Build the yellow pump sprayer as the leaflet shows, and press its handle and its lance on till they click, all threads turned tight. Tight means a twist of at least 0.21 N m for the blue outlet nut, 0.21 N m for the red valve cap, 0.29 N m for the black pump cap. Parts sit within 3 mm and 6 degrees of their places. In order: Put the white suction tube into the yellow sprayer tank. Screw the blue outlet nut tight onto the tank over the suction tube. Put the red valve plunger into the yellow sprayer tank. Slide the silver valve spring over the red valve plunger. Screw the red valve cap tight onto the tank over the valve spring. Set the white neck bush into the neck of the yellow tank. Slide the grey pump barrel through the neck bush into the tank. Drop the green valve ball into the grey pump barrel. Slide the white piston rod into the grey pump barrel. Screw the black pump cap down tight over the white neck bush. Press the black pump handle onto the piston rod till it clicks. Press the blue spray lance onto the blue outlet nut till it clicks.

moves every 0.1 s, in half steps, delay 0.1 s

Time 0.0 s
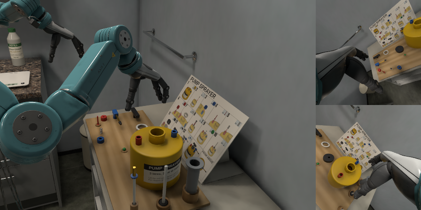C527 R496585419500600500581500558096t515488623i521606624m504606625e450563342 L417575487500600500419500442096t515512623i521394624m504394625e342544518

hold
B503497498
B510491492
B520482485
B529473478
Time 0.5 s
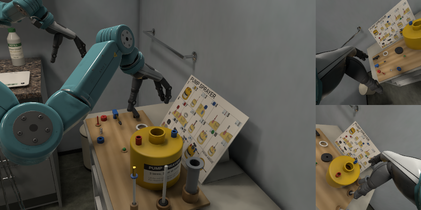C527 R499584416501600500582500557096t515488623i521606624m504606625e451563341 L422575486501600500418500443096t515512623i521394624m504394625e345544517

B536466473
B541462469
B543459467
B543459467
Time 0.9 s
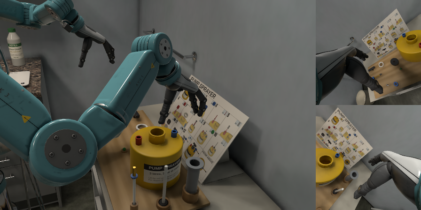C527 R527584396500600500588500548096t515488623i521606624m504606625e472563326 L457575474500600500413500452096t515512623i521394624m504394625e386544513

B541462469
B536466472
B530472477
B522480483
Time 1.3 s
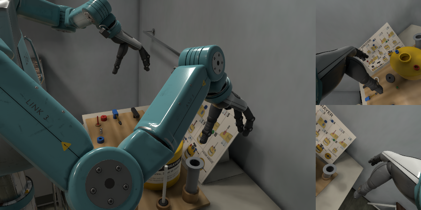C527 R548585379500600500591500541096t515488623i521606624m504606625e485563315 L484575462500600500409500459096t515512623i521394624m504394625e412544507

B512489490
hold
hold
hold
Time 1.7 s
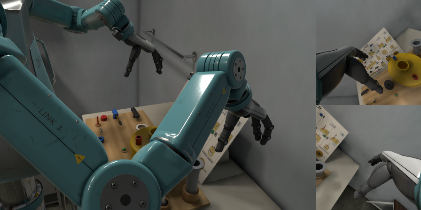C527 R553584374500600500592500539096t515488623i521606624m504606625e490563309 L491575458500600500408500461096t515512623i521394624m504394625e424544504

hold
hold
hold
hold
